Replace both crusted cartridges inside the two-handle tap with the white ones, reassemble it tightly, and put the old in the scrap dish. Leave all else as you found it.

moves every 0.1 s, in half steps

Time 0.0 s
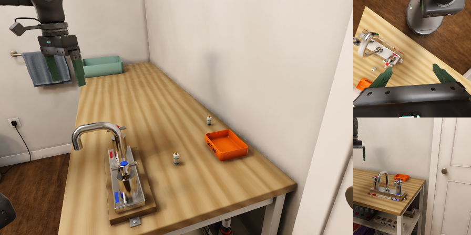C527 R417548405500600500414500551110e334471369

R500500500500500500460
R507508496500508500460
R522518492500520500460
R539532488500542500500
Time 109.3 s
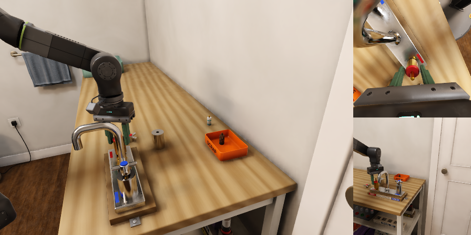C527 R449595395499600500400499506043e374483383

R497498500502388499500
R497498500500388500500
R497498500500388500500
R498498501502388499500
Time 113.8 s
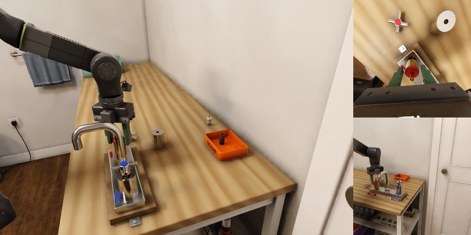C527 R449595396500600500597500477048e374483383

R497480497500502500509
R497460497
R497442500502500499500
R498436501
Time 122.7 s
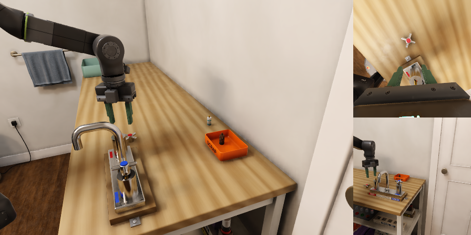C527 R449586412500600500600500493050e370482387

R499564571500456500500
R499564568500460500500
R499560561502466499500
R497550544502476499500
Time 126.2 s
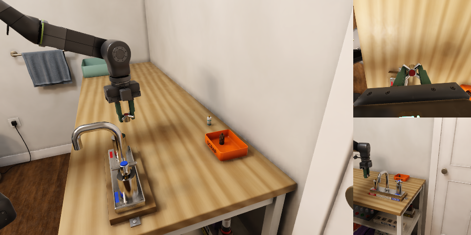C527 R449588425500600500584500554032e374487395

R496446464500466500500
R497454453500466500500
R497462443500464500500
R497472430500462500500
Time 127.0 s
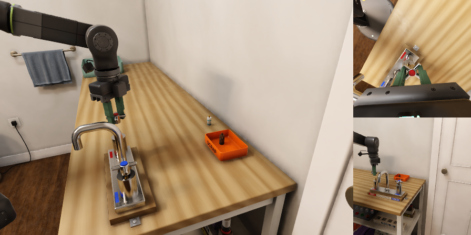C527 R449578398500600501547499588032e367480381

R499520470497488500500
R498514488499494498500
hold
R497500500
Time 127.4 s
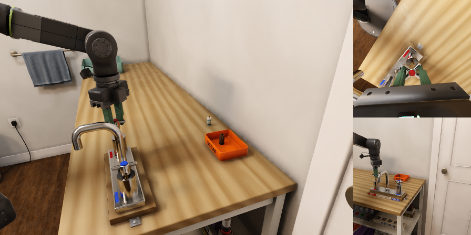C527 R449580395500600500543500590032e367480380

hold
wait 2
R497500500
R497504500
R497506500
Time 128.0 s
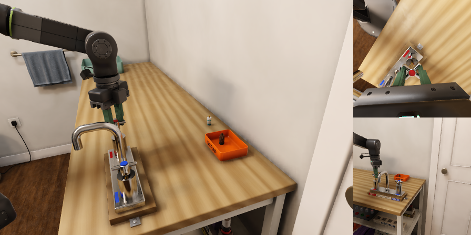C527 R449581395500600500543500590032e368480380

R497508500
R497510500
R498510501
R498510501
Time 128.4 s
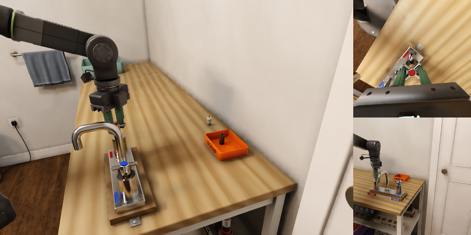C527 R449583395500600500543500590032e369480381

R497510500
R497508500
R497508500
R497510500
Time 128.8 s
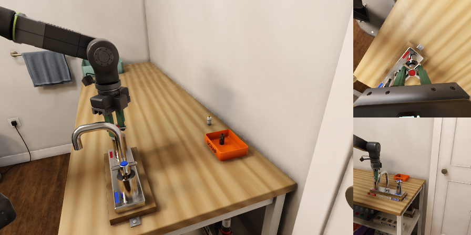C527 R449586395500600500543500590032e370481381

R497510500
R497516500
R497520500
R497524500
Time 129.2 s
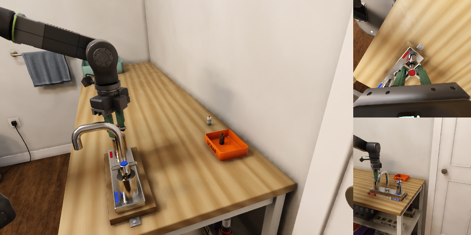C527 R449586395501600500543499590032e370481381

R497528500
R497530500
hold
hold
R497520500
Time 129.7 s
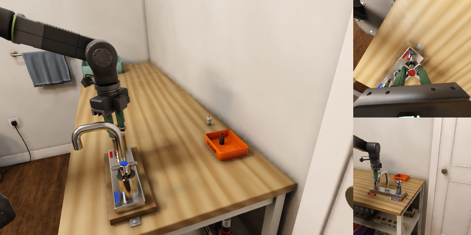C527 R449586395501600500543499590032e370481381

R497512500
R497504500
R497498500
R497496500
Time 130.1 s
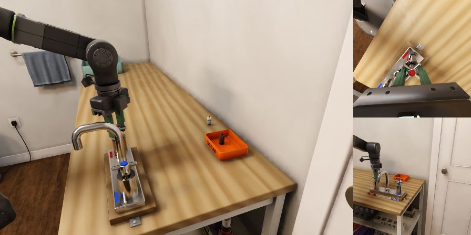C527 R449586395501600500543499590032e369481381

hold
hold
R497496500500500503518
hold
hold
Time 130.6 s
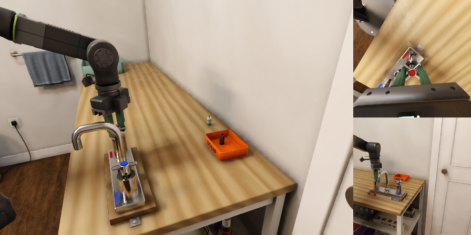C527 R449586395500600500543500590033e370481381

hold
hold
hold
hold
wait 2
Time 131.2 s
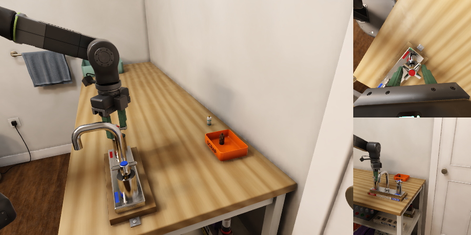C527 R449586395499600500543500590050e370481381

R497478500
R497456500499502498500
R497430500499512498500
R497412500500524500500
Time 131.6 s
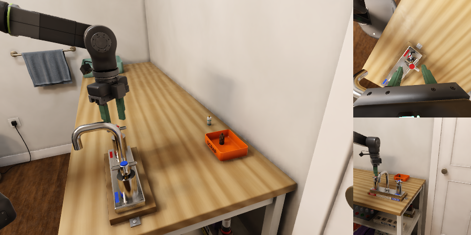C527 R449575395500600500549500587050e366479380

R497408497500534500500
R499416493500540500500
R504430483500540500500
R507446474500538500500
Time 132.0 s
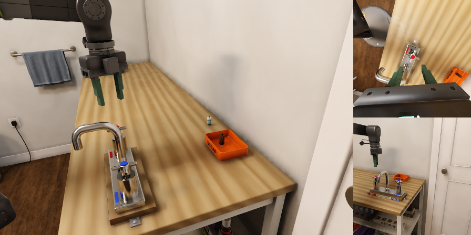C527 R450558393500600500572500570050e361477377

R509462461500538500500
R513478450500538500500
R519494438500546500500
R523508427500554500500
